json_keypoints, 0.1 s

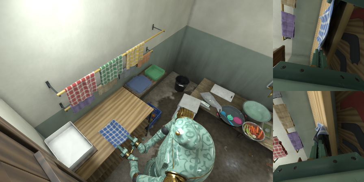R 460 -135 840, 92 -37 -15, -13 6 -99, 3. L 512 -6 839, 92 -37 -15, -15 4 -99, 3. Base. Camera 229 425 2275, 19 -62 -76, -94 -34 4
{"right": {"points": [350.0, -90.2, 857.8, 461.5, -135.4, 851.5, 458.5, -134.0, 828.7]}, "left": {"points": [401.7, 38.8, 857.3, 510.1, -5.1, 827.8, 513.4, -6.1, 850.5]}, "base": [0.0, 0.0, 0.000]}

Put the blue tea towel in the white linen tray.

{"right": {"points": [350.2, -90.2, 882.2, 461.9, -135.5, 877.1, 458.6, -133.9, 852.2]}, "left": {"points": [401.0, 39.2, 881.6, 509.3, -4.7, 851.8, 512.8, -5.7, 875.6]}, "base": [-0.1, 0.2, 0.000]}
